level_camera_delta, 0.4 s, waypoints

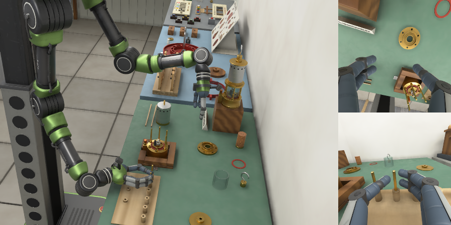R -2 991 1089, 100 -1 -2, -2 0 -100, 16, tips 0 -17 145, 12 16 147, -12 16 147. L 203 880 1411, 0 100 0, 10 0 -99, 74, tips 0 46 145, 12 -45 147, -12 -45 146. Base. Camera 1901, 4 54 84, 100 -8 0

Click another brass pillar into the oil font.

R500500500500500500490t500504501i500493500m500495500 L500500500500500500501t500500500i500500500m500500500
